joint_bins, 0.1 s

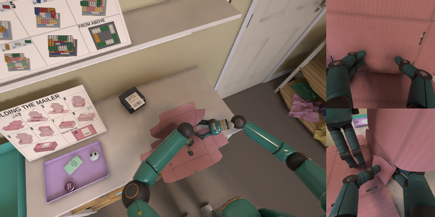R joints 34 36 -24 87 95 -49 29, 529 -84 37, 33 85 -41, 93 -36 0, 11, tips 0 -9 142, 12 22 145, -12 17 146. L joints 79 27 -68 80 72 -86 -23, 483 17 19, 0 -1 -100, 0 100 -1, 67, tips 0 42 146, 12 -41 147, -12 -45 147. Torso joints 473. Base. Camera 285 199 891, 45 -19 -87, -41 -91 -1

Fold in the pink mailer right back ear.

124 132 133 129 133 125 123 23 128 126 128 128 129 128 128 130 128 128 128 128 128 128 128 128 142 128 128 128 128 128 128 128 129 128 128 128 128 128
